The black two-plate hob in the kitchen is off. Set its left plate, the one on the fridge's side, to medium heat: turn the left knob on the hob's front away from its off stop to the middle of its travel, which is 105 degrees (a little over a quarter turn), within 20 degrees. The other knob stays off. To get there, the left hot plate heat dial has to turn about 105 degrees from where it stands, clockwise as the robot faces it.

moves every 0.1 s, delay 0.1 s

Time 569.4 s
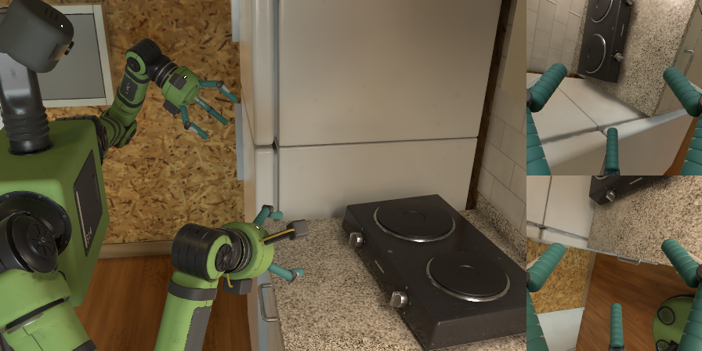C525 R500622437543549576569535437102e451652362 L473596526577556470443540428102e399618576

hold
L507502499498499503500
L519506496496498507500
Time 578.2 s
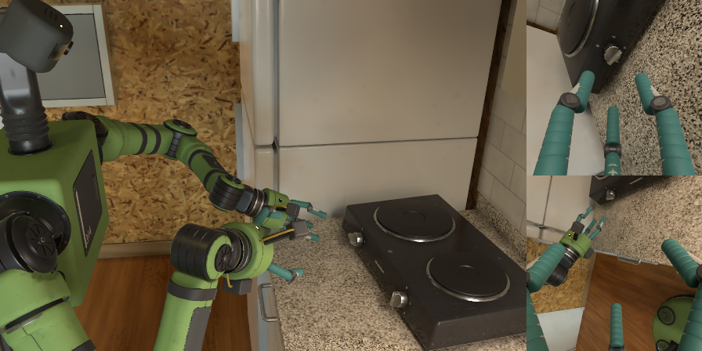C525 R499622437543549576570535437102e451652362 L523656514585549519493546412050e439622563

hold
hold
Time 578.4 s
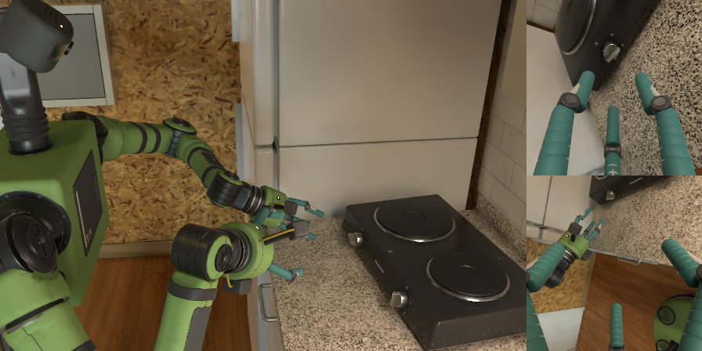C525 R500622437543549576569535437102e451652362 L522656514584550519492546411050e439621563

hold
hold
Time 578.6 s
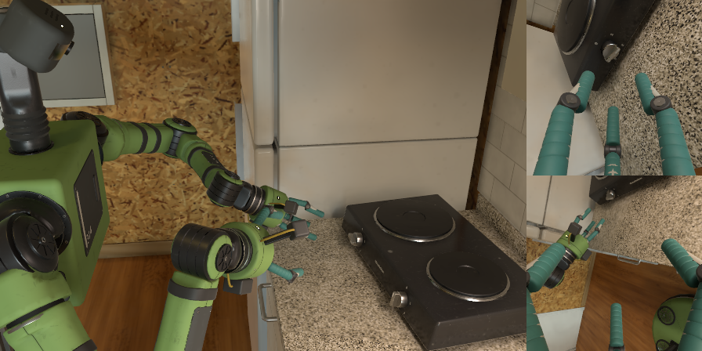C525 R500622438543549576569535437102e451652362 L522656513584551519492546411050e439621563

hold
hold
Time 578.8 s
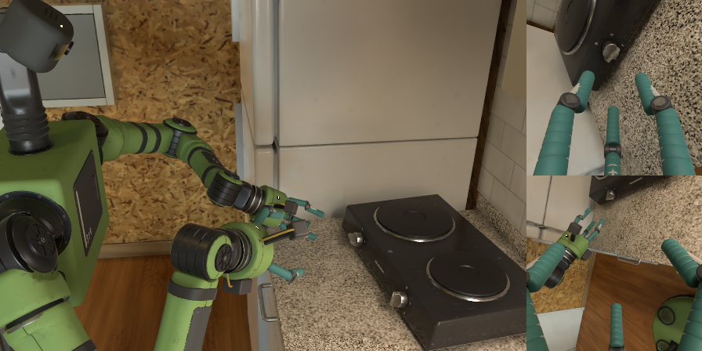C525 R500622437543549576570535437102e451652362 L522656513584551519492546411050e439621563

hold
hold
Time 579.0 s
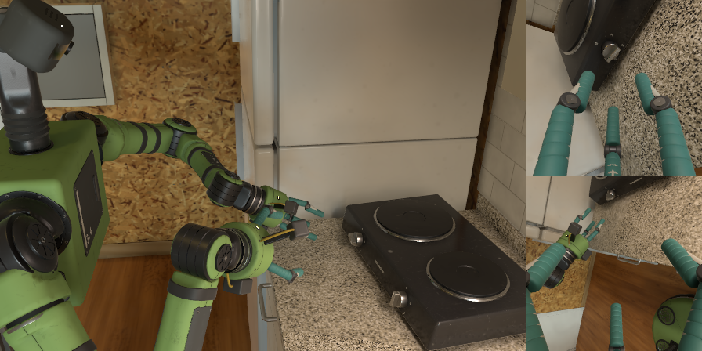C525 R500622437543549576570535437102e451652362 L522656513584551519492546411050e439621563

hold
hold
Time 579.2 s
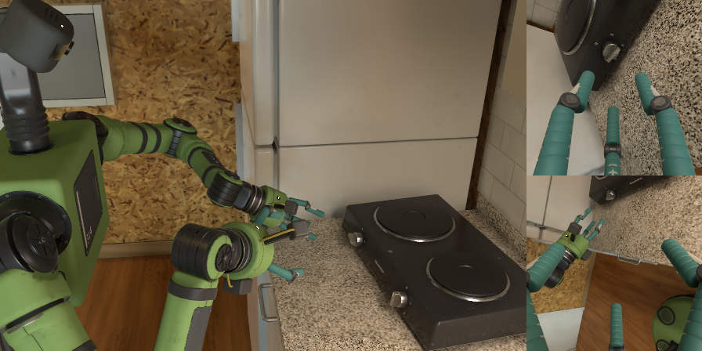C525 R500622437543549576570535437102e451652362 L522656513584551519492546411050e439621563

done
